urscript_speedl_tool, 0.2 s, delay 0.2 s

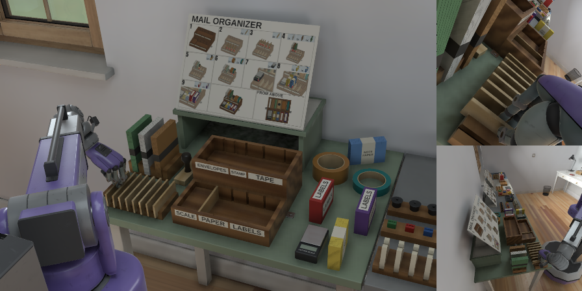R -363 985 1367, 0 100 0, 91 0 -41, 3, tips 15 40 122, 23 58 122, 6 56 123, -8 29 71, -16 30 62. Base. Camera 1822, -4 54 84, 100 7 0

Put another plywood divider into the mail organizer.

speedl(in_tool([0.021, -0.013, -0.137, 0.12, 0.15, 0.04]), a=5)
rq_move(255)
set_thumb([0.000, -0.005, 0.000])
set_index([0.000, 0.000, 0.000])
set_middle([0.000, 0.000, 0.000])
set_ring([0.001, -0.001, -0.011])
set_little([-0.003, 0.005, -0.005])
set_base([0.000, 0.000, 0.00])
